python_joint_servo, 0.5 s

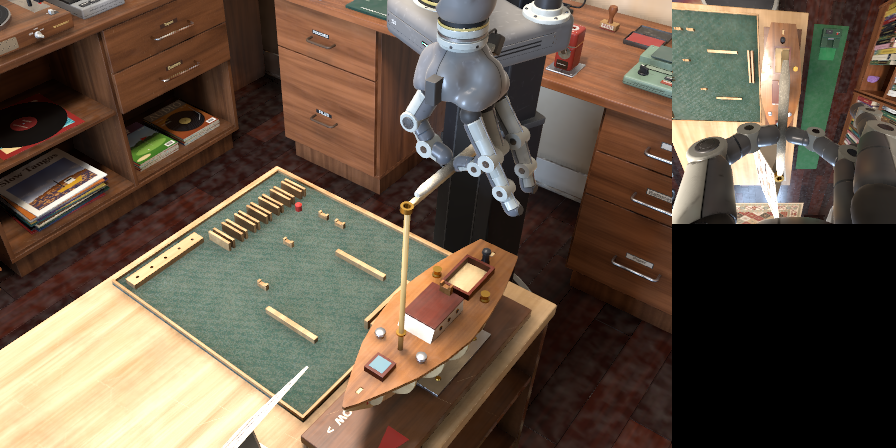R joints -38 36 28 77 -39 84 -71, 402 528 1245, -1 3 -100, -39 92 3, 5, tips 0 -17 158, 30 95 177, 0 11 160, -30 106 172. Torso joints 926. Base. Camera 888 1158 1806, -34 -69 -64, -89 46 -2
arm.servo_j([-0.655, 0.624, 0.487, 1.338, -0.682, 1.458, -1.242])
arm.gripper.move(0.005)
arm.move_thumb(0.000, -0.017, 0.158)
arm.move_index(0.030, 0.095, 0.177)
arm.move_middle(0.000, 0.011, 0.160)
arm.move_ring(-0.030, 0.106, 0.172)
torso.move(0.926)
base.move(0.000, 0.000, 0.000)

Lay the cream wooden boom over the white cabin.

arm.servo_j([-0.659, 0.633, 0.485, 1.347, -0.682, 1.438, -1.228])
arm.gripper.move(0.000)
arm.move_thumb(0.000, -0.012, 0.156)
arm.move_index(0.030, 0.096, 0.176)
arm.move_middle(0.000, 0.004, 0.156)
arm.move_ring(-0.030, 0.108, 0.170)
